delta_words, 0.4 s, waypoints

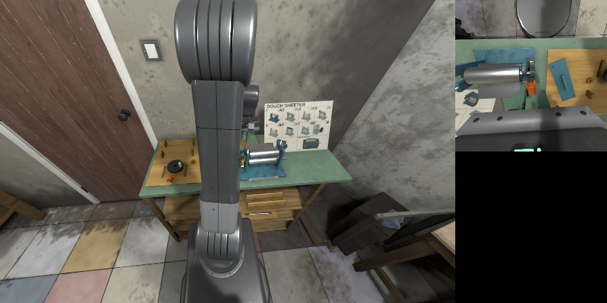R 78 472 551, -1 100 0, -99 -1 -16, 20. Base. Head -5 44. Camera 684, 0 70 71, 100 0 0

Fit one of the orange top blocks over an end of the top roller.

R right 162 up 12 away 9 tipnear 1 cw 3 close 20 B500500500
